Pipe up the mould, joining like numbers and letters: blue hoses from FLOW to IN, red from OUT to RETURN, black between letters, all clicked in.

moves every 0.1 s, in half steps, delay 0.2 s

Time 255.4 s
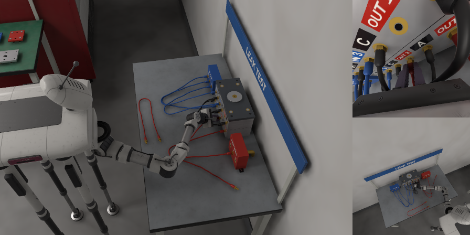C550 R555893582568557547512555417014e481856470

R505508504
R503508504499500497510
R501508503499500497509
hold
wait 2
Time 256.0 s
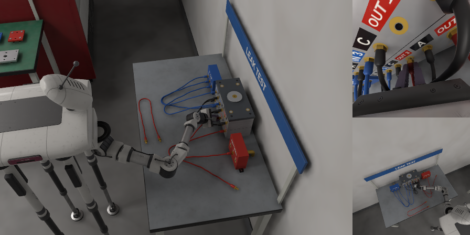C550 R555893582568556547512555417014e480856470

hold
hold
R502502501499496506500
R502500501499492511500e504474497
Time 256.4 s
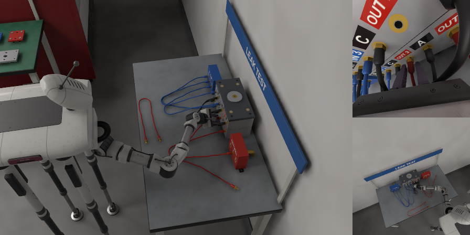C550 R554894582568557547512554417023e480857471

R503498499501494507500
hold
hold
hold
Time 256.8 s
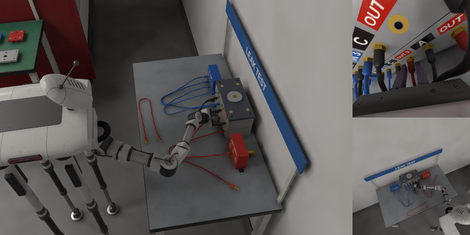C550 R554894582564560549512555417023e481854470

R504498497499498502477
R504500497
hold
hold
hold
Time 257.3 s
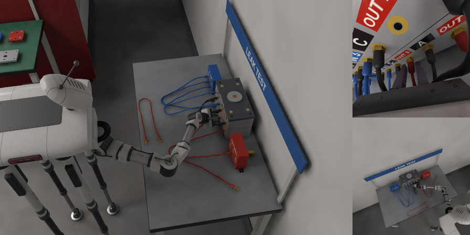C550 R554894582563560549512555417023e481853470

R506496496
hold
hold
hold
hold
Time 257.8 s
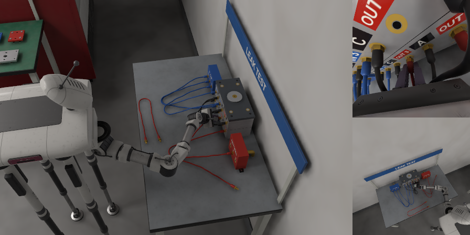C550 R554894582563560549512555417014e481853470

R516496499
R525496499
R533496500
R538496500
R539496501
R537496502
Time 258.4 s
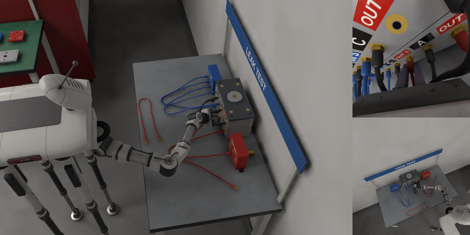C550 R554894582562561549512555417014e481853471

R527496500
R516496499
R512496497
R510496498
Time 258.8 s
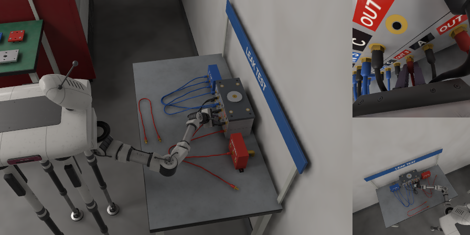C550 R554894582562561549512555417014e481853471

R508496497
hold
hold
R514496498
R519496498e504492506
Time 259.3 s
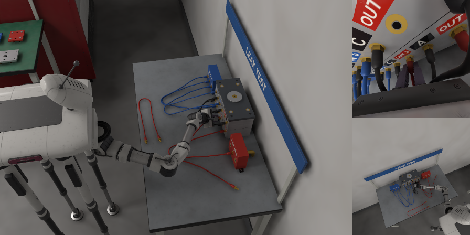C550 R554894582562561549512555417014e481854470

R523496498e504490506
R527496500
R527496500
hold
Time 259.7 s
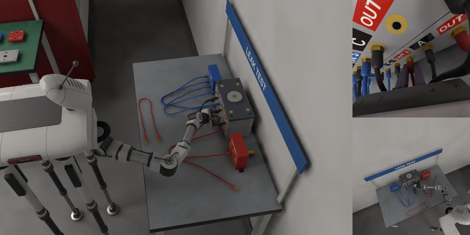C550 R554894582562561549512555417014e481853471

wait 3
R531496500500502496500
R536496500
R536496500501502494500
R538496500
R538496500
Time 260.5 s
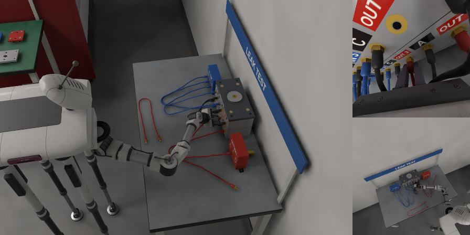C550 R554894582562561549512554417014e481853471

hold
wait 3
R538496499501502494500
R541498498502504492500
hold
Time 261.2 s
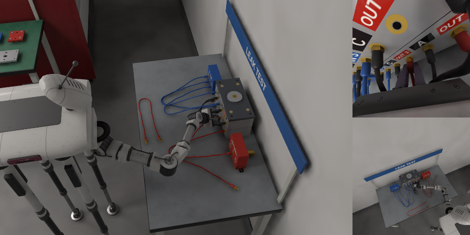C550 R555895582563561549512554417014e481853471

R539498497502504492500
hold
hold
hold
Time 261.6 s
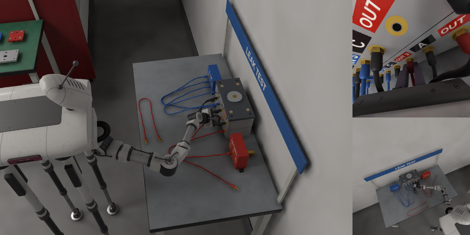C550 R556895583565559548512555417014e481854472

hold
hold
R521498497
R509500500
R502502501
R497502501
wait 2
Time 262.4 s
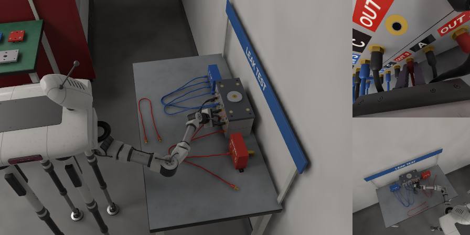C550 R556895583566558548512555417014e481856472

hold
hold
R500500500
hold
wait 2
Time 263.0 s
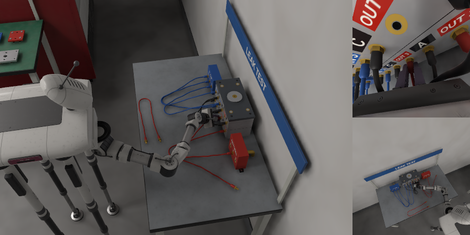C550 R556895583566558548512555417014e481856472

R500500500
hold
hold
hold
R500500500500500500515
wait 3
R503500499
R497486488
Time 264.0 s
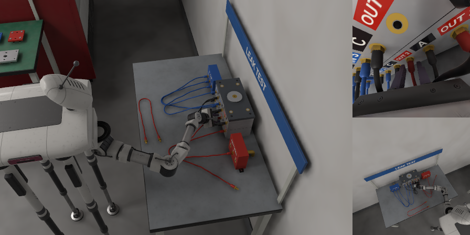C550 R556895583567558547512555417028e481856472

R489468472
R482446458496498500500
R479426447491498500500e490442451
R468416447478496500500e495410464
